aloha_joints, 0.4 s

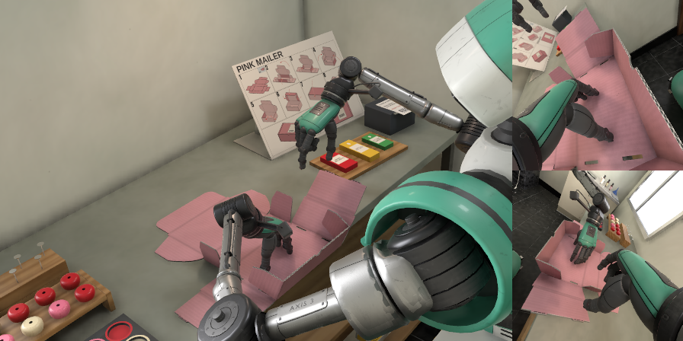R joints 52 37 -27 88 88 -90 -49, 519 -160 170, 1 14 -99, 16 98 14, 46, tips 15 5 124, 15 88 125, 7 43 75, -10 40 66, -21 39 60. L joints 57 35 -65 90 82 -61 -38, 485 38 16, 0 0 -100, -18 98 0, 88, tips 15 1 126, 21 -97 127, 4 -107 124, -12 -102 122, -28 -101 104. Torso joints 282. Base. Camera -194 723 808, 62 -60 -50, -73 -68 -9
[1.000, 0.618, -1.129, 1.576, 1.426, -1.057, -0.656, 0.92, 0.015, 0.001, 0.126, 0.021, -0.097, 0.127, 0.004, -0.107, 0.124, -0.012, -0.102, 0.122, -0.028, -0.101, 0.104, 0.906, 0.642, -0.468, 1.536, 1.544, -1.562, -0.852, 0.48, 0.015, 0.005, 0.124, 0.015, 0.088, 0.125, 0.007, 0.043, 0.075, -0.010, 0.040, 0.066, -0.021, 0.039, 0.060, 0.282, 0.000, 0.000, 0.000]

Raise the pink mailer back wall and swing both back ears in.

[0.987, 0.611, -1.139, 1.550, 1.426, -1.053, -0.677, 0.76, 0.016, -0.016, 0.128, 0.021, -0.090, 0.128, 0.004, -0.102, 0.125, -0.013, -0.103, 0.122, -0.028, -0.102, 0.104, 1.067, 0.482, -0.548, 1.224, 1.477, -1.552, -0.972, 0.21, 0.015, 0.023, 0.125, 0.015, 0.072, 0.125, 0.007, 0.043, 0.075, -0.010, 0.040, 0.067, -0.021, 0.039, 0.060, 0.282, 0.000, 0.000, 0.000]
